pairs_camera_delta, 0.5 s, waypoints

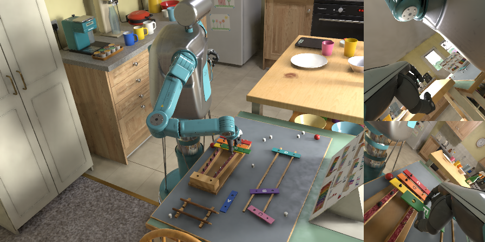R 240 127 1622, 10 83 54, 52 -51 69, 12, tips 18 27 107, 18 64 108, 6 45 64. L 215 -347 2184, 56 81 -16, -34 40 85, 19, tips 16 -23 106, 17 -71 108, 7 -44 74. Base. Camera 1098, -9 -83 -54

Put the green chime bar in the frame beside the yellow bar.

R: position x=-45 y=-2 z=+35 rotation rx=+0.2 ry=-0.2 rz=+1.3 grip=-12 thumb thumb_x=+0 thumb_y=+7 thumb_z=-3 index index_x=+1 index_y=-8 index_z=-4 middle middle_x=+0 middle_y=+0 middle_z=+0 | L: position x=+0 y=+0 z=+0 rotation rx=+0.0 ry=+0.2 rz=+0.3 grip=+1 thumb thumb_x=+0 thumb_y=+0 thumb_z=+0 index index_x=+0 index_y=+0 index_z=+0 middle middle_x=+0 middle_y=+0 middle_z=+0 | base forward=+0 left=+0 turn_left=+0.0
